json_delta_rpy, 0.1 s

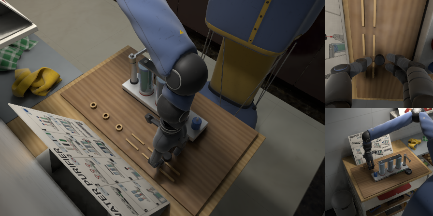R 783 68 41, 0 0 -100, -100 9 0, 38, tips 0 -31 176, 15 29 178, -15 29 178. Camera 1069 230 760, -48 -32 -82, -60 80 4

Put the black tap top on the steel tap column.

{"arm": {"position": {"x": 0.2, "y": 0.1, "z": -2.3}, "grip": 0.18}}
